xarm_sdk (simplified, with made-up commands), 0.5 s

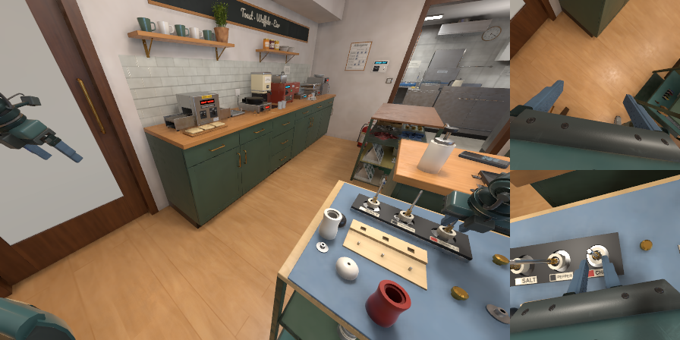R 557 -451 941, 42 -20 -88, -43 -90 0, 25. L 444 695 1084, 39 0 -92, 3 -100 1, 110. Base. Camera 118 19 1311, 84 18 -51, 21 -98 0
right.set_servo_cartesian([556.7, -450.8, 940.9, 179.8, -28.0, -25.3])
right.set_gripper_position(197)
left.set_servo_cartesian([444.4, 695.0, 1084.1, 179.4, -22.8, 2.2])
left.set_gripper_position(850)
base.move(0.0, 0.0, 0.0)

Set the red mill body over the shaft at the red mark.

right.set_servo_cartesian([474.2, -368.0, 970.3, 179.8, -22.1, -25.3])
right.set_gripper_position(321)
left.set_servo_cartesian([444.2, 695.2, 1083.8, 179.4, -22.8, 2.2])
base.move(-0.1, 0.0, 0.0)
